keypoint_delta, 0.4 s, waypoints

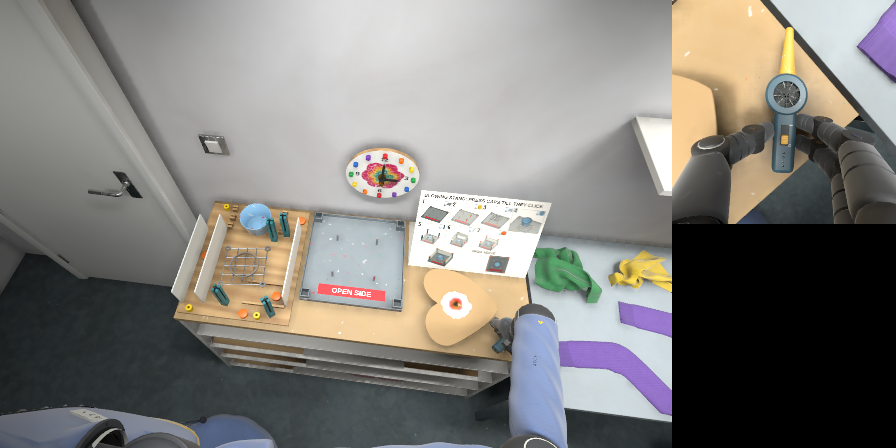R 552 1284 351, 19 97 15, 61 0 -79, 23, tips 0 -23 176, 15 23 178, -15 23 178. Base. Camera 1312, 0 85 53, 100 0 0

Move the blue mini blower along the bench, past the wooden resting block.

R500500500497500504503500497t500498500i500502500m500503500 B500500500
